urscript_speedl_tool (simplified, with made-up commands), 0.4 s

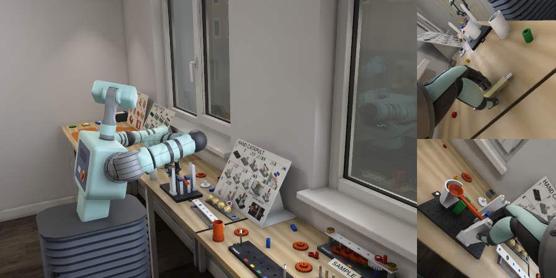R -202 697 1854, -5 100 -1, 88 5 47, 12, tips 13 28 104, 18 53 104, 4 53 104. L -269 797 2283, 0 100 -1, -46 0 89, 29, tips 12 -19 105, 18 -60 105, 4 -60 105. Base. Camera 816, -1 27 96, 100 3 0

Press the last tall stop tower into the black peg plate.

right: speedl(in_tool([-0.002, 0.000, 0.000, 0.00, 0.00, 0.00]), a=5)
right: rq_move(184)
right: set_thumb([0.000, -0.020, -0.001])
right: set_index([0.000, 0.016, 0.000])
right: set_middle([0.000, 0.015, 0.000])
left: speedl(in_tool([0.000, 0.002, 0.010, 0.00, 0.00, 0.00]), a=5)
left: rq_move(166)
left: set_thumb([0.000, 0.000, 0.000])
left: set_index([0.000, 0.000, 0.000])
left: set_middle([0.000, 0.000, 0.000])
set_base([0.000, 0.000, 0.000])
